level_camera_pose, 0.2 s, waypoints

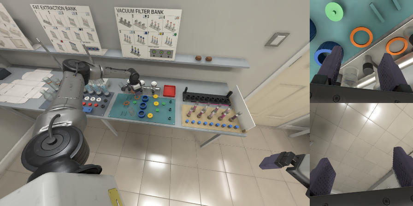R 328 316 -13, 0 100 0, 57 0 -82, 94. L -157 650 587, 0 100 0, -51 0 86, 60. Head 55 54. Camera 1515, 0 81 58, 100 0 0
R582579247500600500557500418094 L461663397500600500449500586060 E500500

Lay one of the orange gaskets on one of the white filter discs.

L459670396501600500448500585060
